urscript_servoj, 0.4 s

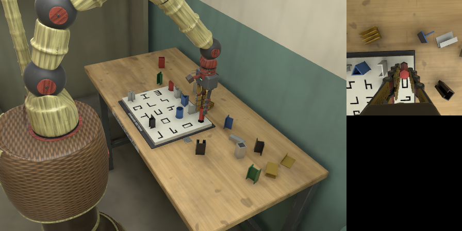R joints 1 18 38 82 0 42 -8, 623 -4 93, 0 0 -100, 13 -99 0, 22. Torso joints 268. Base. Camera 70 -939 876, 32 72 -61, 93 -37 4
servoj([0.0093, 0.3187, 0.6579, 1.4289, 0.0014, 0.7315, -0.1411])
rq_move(213)
set_torso([0.268])
set_base([0.000, 0.000, 0.0000])

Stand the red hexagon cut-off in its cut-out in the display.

servoj([0.0072, 0.3394, 0.6603, 1.4176, -0.0037, 0.7294, -0.1351])
rq_move(255)
